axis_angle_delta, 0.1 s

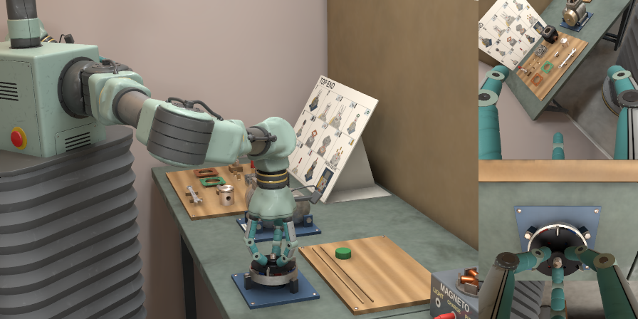R 143 -533 68, -1 1 -100, -94 -35 1, 23, tips 0 -20 146, 16 9 146, -18 9 146. L 397 212 308, 30 -69 -66, -92 -40 0, 142, tips 0 82 147, 71 -41 147, -71 -41 147. Base. Camera -1007 -1310 669, 77 57 -28, 59 -81 -4

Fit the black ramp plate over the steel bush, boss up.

right position: 0.0 0.0 -0.1; gripper: 0.8; thumb: 0.0 0.9 -0.4; index: -1.3 -0.6 -0.6; middle: 1.4 -0.7 -0.7
left position: 0.0 0.0 0.0; rotation: -0.32 -0.94 -0.08 0.1
base: 0.0 0.0 0.0
